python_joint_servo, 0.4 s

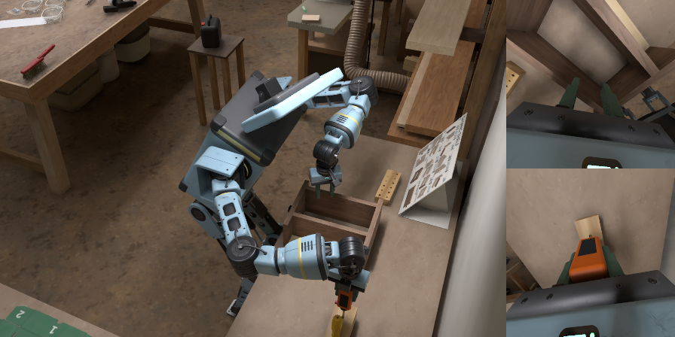R joints 116 56 -76 80 88 -102 113, 563 -418 981, 0 2 -100, 100 0 0, 42. L joints 137 10 -101 116 103 -76 -135, 350 -17 956, 3 1 -100, -85 -52 -3, 40. Torso joints 397. Base. Camera 744 -1286 2312, -35 65 -68, 90 44 -5
right.servo_j([2.020, 0.981, -1.332, 1.395, 1.531, -1.772, 1.976])
right.gripper.move(0.042)
left.servo_j([2.395, 0.171, -1.760, 2.027, 1.800, -1.328, -2.365])
left.gripper.move(0.040)
torso.move(0.397)
base.move(0.000, 0.000, 0.000)

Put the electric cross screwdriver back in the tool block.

right.servo_j([1.970, 0.988, -1.335, 1.409, 1.513, -1.721, 1.978])
right.gripper.move(0.032)
